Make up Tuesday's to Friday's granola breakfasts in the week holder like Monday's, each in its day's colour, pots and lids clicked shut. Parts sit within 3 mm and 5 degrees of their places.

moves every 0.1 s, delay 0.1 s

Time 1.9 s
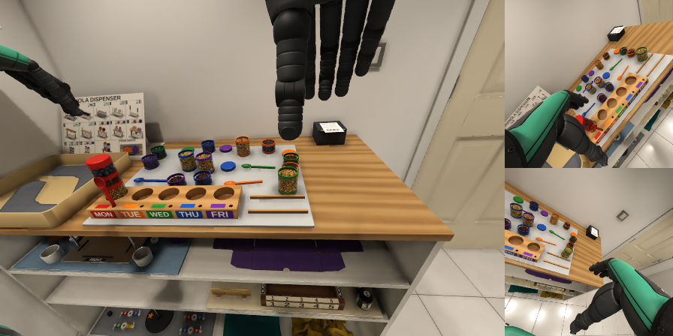C531 R513511294501600500539499592096t515488623i521606624m504606625r487607622l472604602e578484237 L410518331500600501461501408096t515512623i521394624m504394625r487393622l472396602e378538266 E523520

hold
R500501500
Re501496499 L500501500e498497494
Re502491498 Le496492489
Re503487497 Le494488484
Re503485498 Le494487482
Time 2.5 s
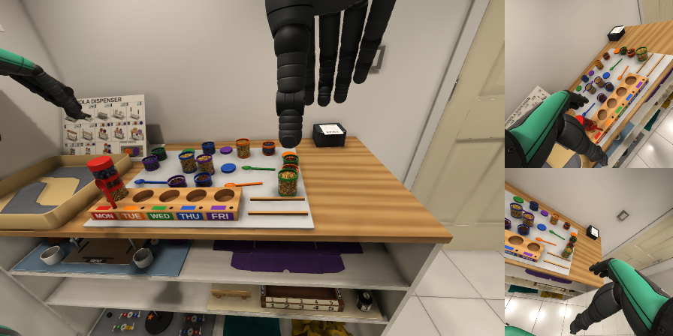C531 R513513295501600500539499592096t515488623i521606624m504606625r487607622l472604602e578485237 L411520332500600501461501408096t515512623i521394624m504394625r487393622l472396602e377539265 E523520

Re503485497 Le494486482
Re502485497 L500500500e495486483
R501501500e502487498 Le496488486
R500499500e501489498 L500499500
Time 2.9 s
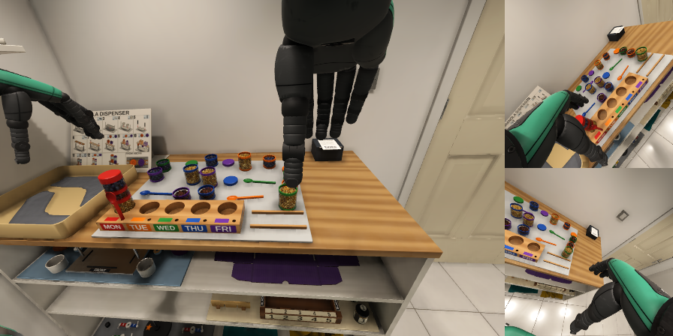C529 R515523299501600500540499592096t515488623i521606624m504606625r487607622l472604602e581488240 L413529336500600501460501408096t515512623i521394624m504394625r487393622l472396602e377542263 E523520

R500499500e500494499
R500500500
hold
hold
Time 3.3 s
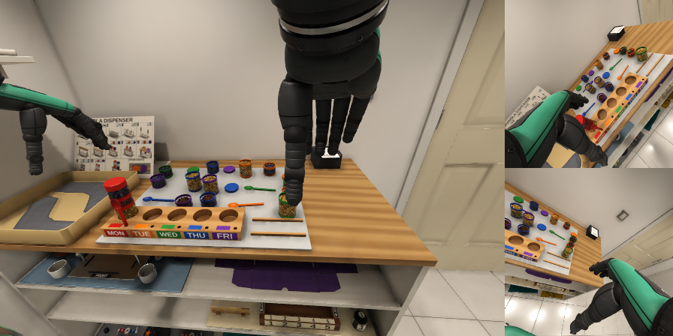C528 R516527301501600500540499592096t515488623i521606624m504606625r487607622l472604602e582489242 L414534338500600501460501408096t515512623i521394624m504394625r487393622l472396602e377544263 E523520

hold
hold
R500499499
L500500500
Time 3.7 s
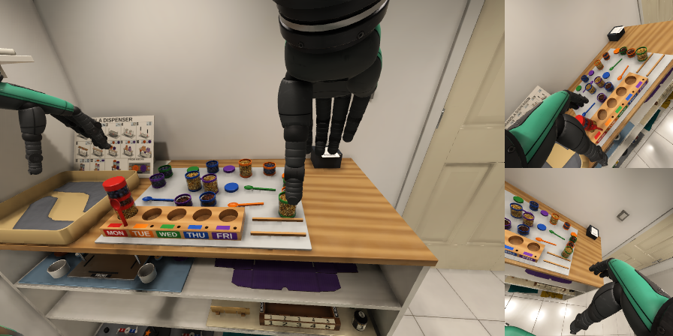C528 R516527301501600500540499592096t515488623i521606624m504606625r487607622l472604602e582489241 L414533338500600501460501408096t515512623i521394624m504394625r487393622l472396602e377544262 E523520

L501501501
L501502502500500499500
L502504502500500498500
Re501500500 L502505503499500498500e501505503
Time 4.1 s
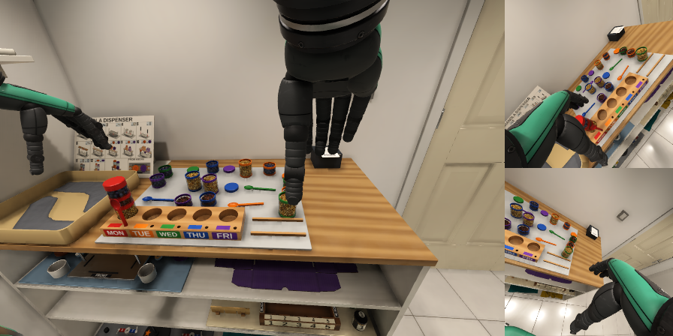C528 R516527301501600500540499592096t515488623i521606624m504606625r487607622l472604602e582489241 L414534338501600501460501408096t515512623i521394624m504394625r487393622l472396602e377545262 E523520

L503506504499501498500e502507504
L504507505499501497500e502507504
L506509505499501497500e502508504
L507510506499501497500e503509506
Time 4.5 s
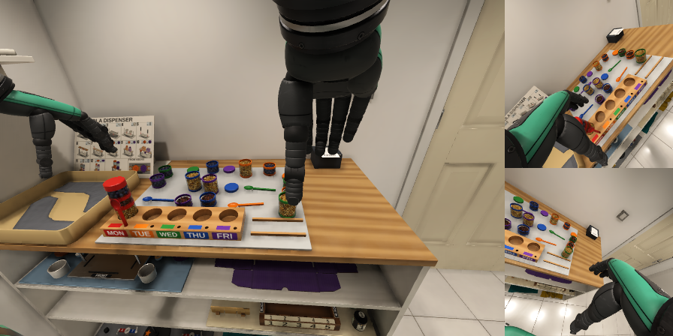C528 R516527301501600500540499592096t515488623i521606624m504606625r487607622l472604602e582489241 L415537340504600499459501409096t515512623i521394624m504394625r487393622l472396602e377547263 E523520

L509510507499501497500e503509507
L510510507499502496500e503509506
L512512508499502496500e503510506
L514512509499503496500e504511508
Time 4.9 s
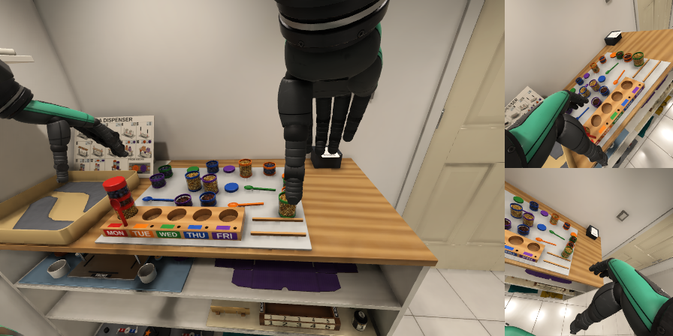C528 R516527301501600500540499592096t515488623i521606624m504606625r487607622l472604602e582489241 L419542343509600497457502410096t515512623i521394624m504394625r487393622l472396602e379551267 E523520

L516512509499503496500e505509511
L518510509499503496500e505510510
L521511509499504497500e506509512
L523509510500505497500e507508514
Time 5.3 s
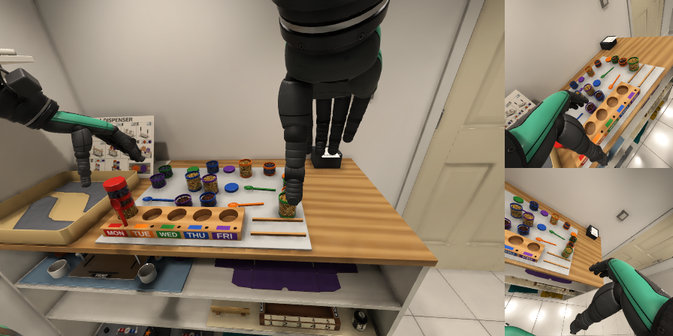C528 R516527301501600500540499592096t515488623i521606624m504606625r487607622l472604602e582489241 L425546346514599495454502411096t515512623i521394624m504394625r487393622l472396602e380554270 E523520

L525509509500505497500e507507514
L526508509500505497500e508506515
L528507509500505498500e508505515
L528506508500505499500e509503516
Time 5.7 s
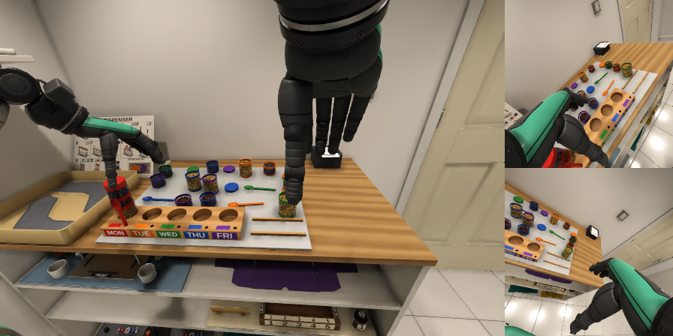C528 R516526301501600500540499592096t515488623i521606624m504606625r487607622l472604602e582489241 L437550350518598493447504415096t515512623i521394624m504394625r487393622l472396602e384557277 E523520

L529506507500505499500e509502516
L530504506501506499500e509502515
L530504505501506500500e509501515
L529502505501505501500e509498515
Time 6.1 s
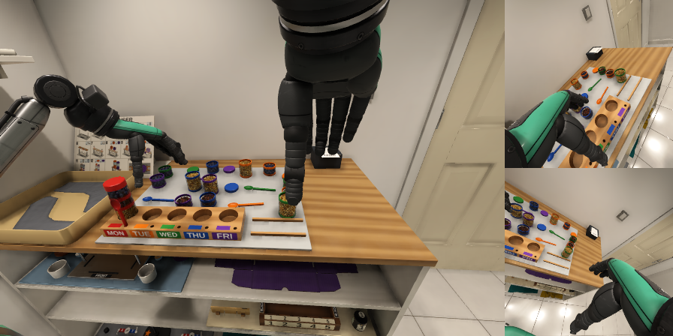C528 R516527301501600500540499592096t515488623i521606624m504606625r487607622l472604602e582489241 L449552353517598492441504420096t515512623i521394624m504394625r487393622l472396602e388557284 E523520

L527501504501505501500e509496515
L526501503501505502500
L525501503502505502500e508494513
L523500502502504502500e507492511
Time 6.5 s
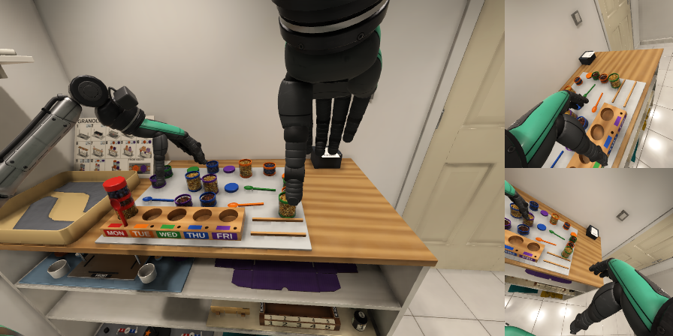C528 R516527301501600500540499592096t515488623i521606624m504606625r487607622l472604602e582489241 L460553354514599492435503424096t515512623i521394624m504394625r487393622l472396602e391554290 E523520

L521499502502504503500e506491510
L519499501502503503500e506491509
L516500501502503503500e504489507
L514500501502502503500e504490506
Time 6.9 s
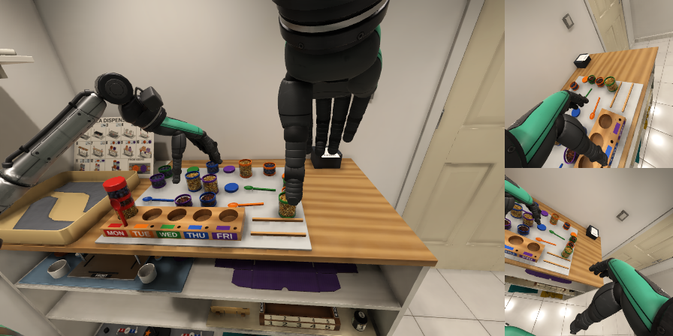C528 R516527301501600500540499592096t515488623i521606624m504606625r487607622l472604602e582489241 L468553355509599494431502428096t515512623i521394624m504394625r487393622l472396602e394551294 E523520

L512500502502502503500e503491505
L511499501502502503500e503490505
L508500501502501503500e501491503
L507499501502501503500e502492503
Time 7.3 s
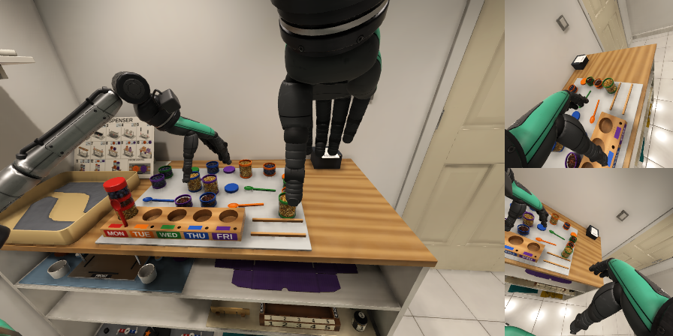C528 R516527301501600500540499592096t515488623i521606624m504606625r487607622l472604602e582489242 L473553356504600497429501430096t515512623i521394624m504394625r487393622l472396602e395547296 E523520

L506499501502501502500e503493503
L504499501e501494501
L503501500501500501500e501495501
L502500500501500502500e500496501
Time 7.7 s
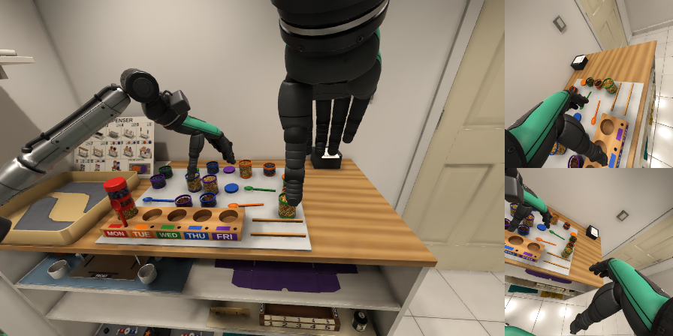C528 R516527301501600500540499592096t515488623i521606624m504606625r487607622l472604602e582489242 L475553356502600499428501431096t515512623i521394624m504394625r487393622l472396602e396545297 E523520

Le501498501
hold
hold
L500500500
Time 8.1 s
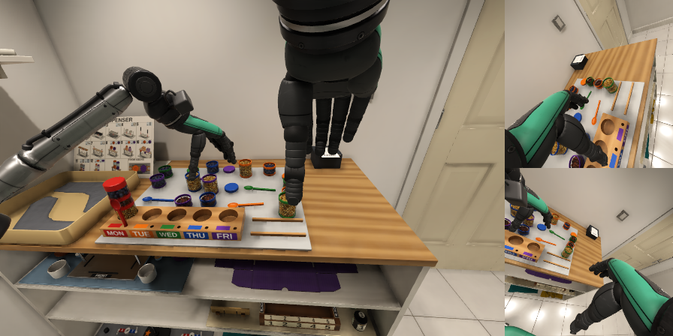C528 R516527301501600500540499592096t515488623i521606624m504606625r487607622l472604602e582489241 L475553356500600500428500431096t515512623i521394624m504394625r487393622l472396602e396544297 E523520

hold
hold
hold
B505501506
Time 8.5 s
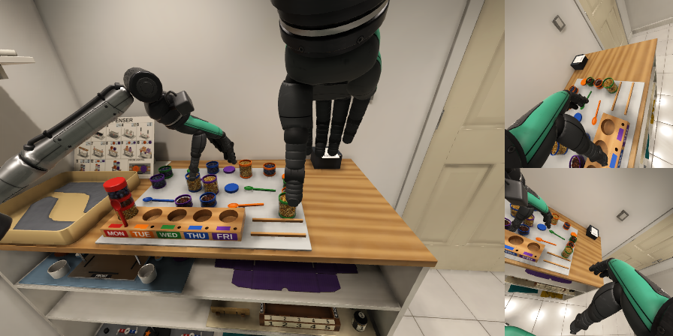C528 R516527301501600500540499592096t515488623i521606624m504606625r487607622l472604602e582489241 L475553357500600500428500431096t515512623i521394624m504394625r487393622l472396602e396544297 E523520

B512502518
B521503531
B528504541
B535505548
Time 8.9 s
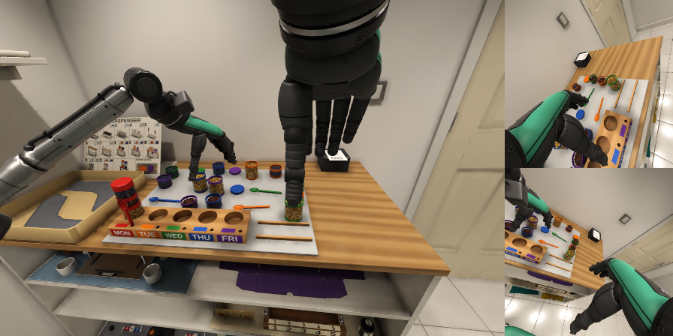C527 R516527301501600501540499592096t515488623i521606624m504606625r487607622l472604602e582489245 L475553357500600500428500431096t515512623i521394624m504394625r487393622l472396602e396544298 E523520

B537506553
B537506554
B535506551
L499499498 B531505545
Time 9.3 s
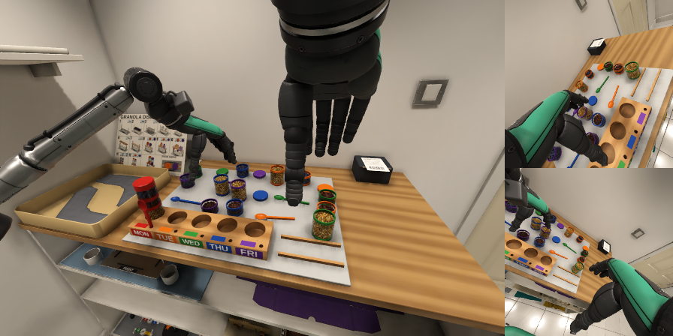C528 R516527301501600500540500592096t515488623i521606624m504606625r487607622l472604602e582489244 L475553356500600500428500431096t515512623i521394624m504394625r487393622l472396602e395544297 E523520

B525504536
B517502524
B508501511
hold
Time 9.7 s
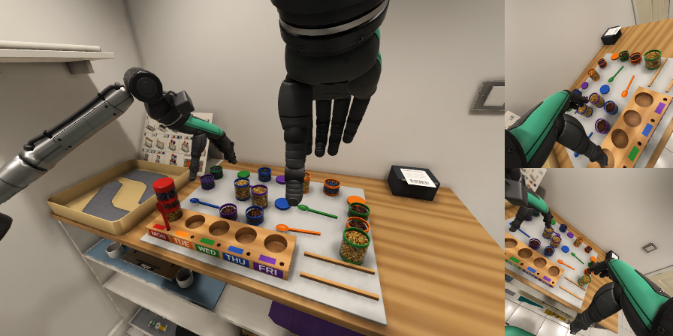C528 R516527301501600500540500592096t515488623i521606624m504606625r487607622l472604602e582489241 L475554356500600499428500431096t515512623i521394624m504394625r487393622l472396602e396544296 E523520

hold
hold
hold
hold
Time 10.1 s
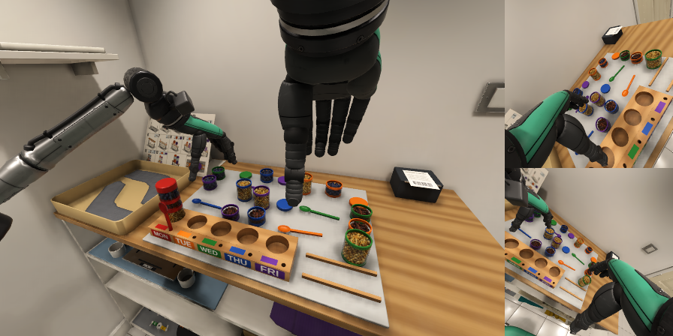C527 R516527301501600501540499592096t515488623i521606624m504606625r487607622l472604602e582489242 L475553357500600500428500431096t515512623i521394624m504394625r487393622l472396602e397544298 E523520

hold
hold
hold
E500506
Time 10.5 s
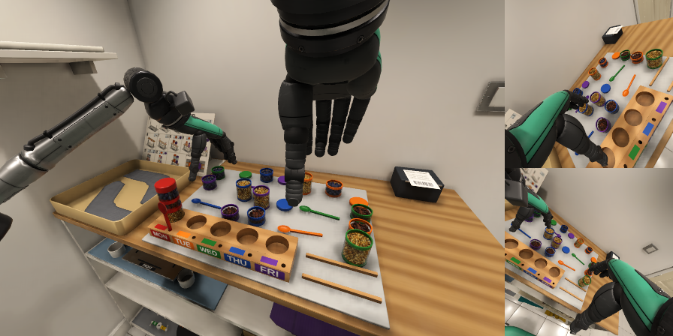C528 R516527301501600500540499592096t515488623i521606624m504606625r487607622l472604602e582489241 L475553356500600500428500431096t515512623i521394624m504394625r487393622l472396602e396544297 E523520

E500522
E500541
E500547
E500536
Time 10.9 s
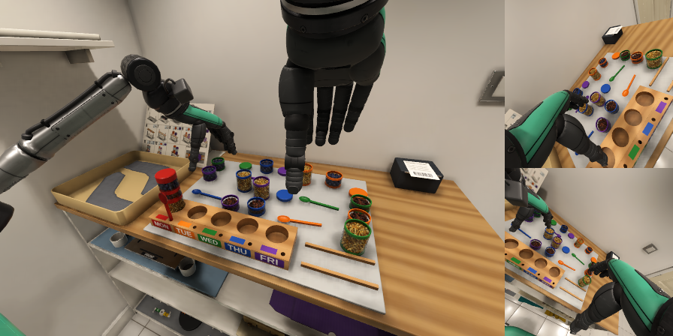C531 R516525301501600500540499592096t515488623i521606624m504606625r487607622l472604602e582488242 L475552357500600500428500431096t515512623i521394624m504394625r487393622l472396602e397543298 E523524

hold
hold
hold
hold
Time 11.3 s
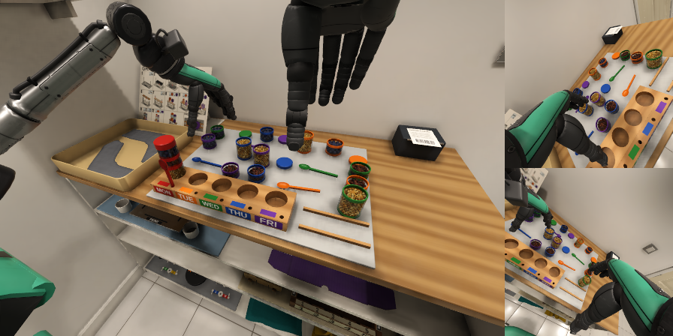C539 R516523302501600500540499592096t515488623i521606624m504606625r487607622l472604602e582485243 L476549358500600500428500431096t515512623i521394624m504394625r487393622l472396602e397540298 E523531

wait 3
Li499500500m500508500r500503501
Li497500500m500530494r500525500l501510505
Li495500500m501553474r501555484l504540505
Li495500500m502551453r502559458l507562483
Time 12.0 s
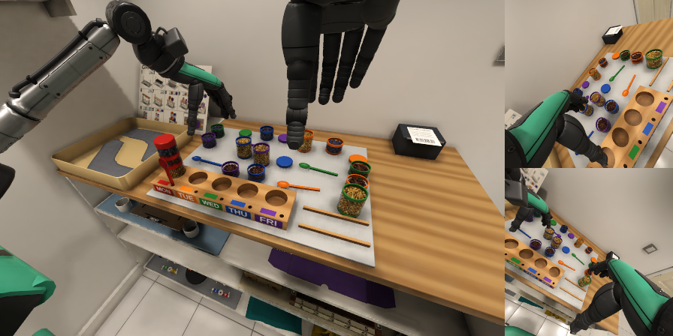C539 R516523302501600500540499592096t515488623i521606624m504606625r487607622l472604602e582485243 L476549358500600500428500431087t515512623i518395624m504426618r488422620l473410608e397540298 E523531

Lm502530457r502538446l506552457
Lm501509475r502513462l503524456
Ll500502473
Lr500500496l500500493
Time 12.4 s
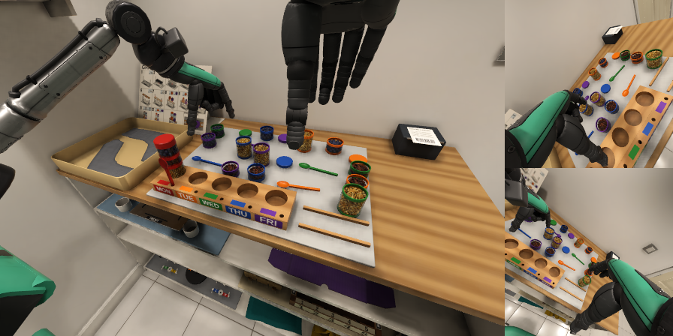C539 R516523302501600500540499592096t515488623i521606624m504606625r487607622l472604602e582485243 L476549358500600500428500431072t515512623i515395624m506456575r490460568l478461563e397540299 E523531

Ll501500498
Ll501500498
R503501498 L498500503t500496501i500510502
R510503495 L493500509500499501500t500490501i500516501
R520505491500498500500 L486500519502498502500t500489501i500516497
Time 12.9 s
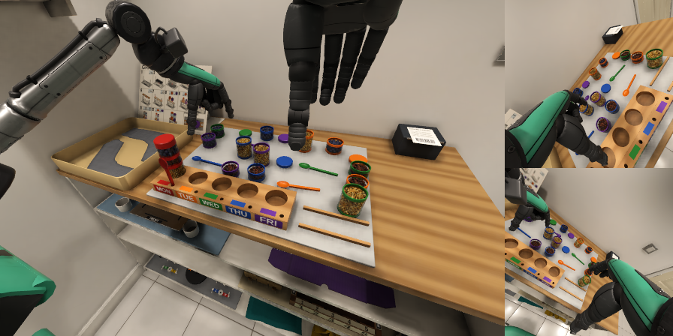C539 R518523301501600500540499592096t515488623i521606624m504606625r487607622l472604602e584485242 L474549359500600500428500430063t515508624i515404625m506456575r490460566l479461560e397540299 E523531

R532508486501495500500 L479500530504495505500t500488500i500512491
R541511481502492501500 L473500538506492508500t500489495i501511483
R547513478503488501500e552527462 L470500542507490511500t500488488i501510486
R549514477503484501500e552535455 L469500544508489512500t500488484i501510492
